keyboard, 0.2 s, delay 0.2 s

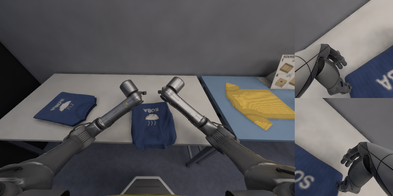R 130 569 531, 1 100 -7, -10 7 99, 50, tips 13 18 134, 25 84 135, 7 84 135, -11 84 131. L -94 571 509, 0 100 -7, 9 -7 -99, 50, tips 13 -18 134, 25 -84 135, 7 -84 135, -11 -84 132. Base. Head 0 46. Camera 645, 0 72 69, 100 0 0

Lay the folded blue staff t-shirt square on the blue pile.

R> a1 f14 w2 k1 x14 thumb 0 3 0 index 0 -4 0 middle 0 -4 0 ring 0 -3 0 L> f12 w1 k1 x15 thumb 1 -3 0 index 0 3 0 middle 0 3 0 ring 0 2 0
